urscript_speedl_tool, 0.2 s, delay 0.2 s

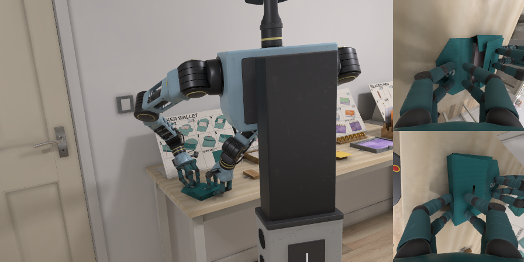R 35 524 1234, -33 85 41, -54 -53 66, 19, tips 18 -18 131, 19 17 131, -19 18 131, -19 -19 131. L -59 527 1321, 34 84 -42, 53 -54 -65, 13, tips 19 14 131, 19 -14 132, -19 -14 132, -19 14 131. Base. Camera 1350, -2 22 97, 100 8 0

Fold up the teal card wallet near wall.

speedl(in_tool([0.000, 0.000, 0.000, 0.00, 0.00, 0.00]), a=5) # right
rq_move(213) # right
set_thumb([0.000, 0.000, 0.000]) # right
set_index([0.000, 0.000, 0.000]) # right
set_middle([0.000, 0.000, 0.000]) # right
set_ring([0.000, 0.000, 0.000]) # right
speedl(in_tool([0.000, 0.000, 0.000, 0.00, 0.00, 0.00]), a=5) # left
rq_move(210) # left
set_thumb([0.000, 0.000, 0.000]) # left
set_index([0.000, 0.000, 0.000]) # left
set_middle([0.000, 0.000, 0.000]) # left
set_ring([0.000, 0.000, 0.000]) # left
set_base([0.000, 0.000, 0.00])
